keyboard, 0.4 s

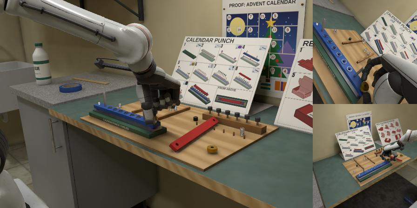R -21 316 898, 2 100 3, 42 -4 91, 12, tips 13 42 154, 37 88 157, 9 63 98, -14 59 88, -31 58 80. Base. Camera 1229, -1 28 96, 100 5 0

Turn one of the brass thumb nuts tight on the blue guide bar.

> x12 thumb 6 10 -2 index -5 -10 -4
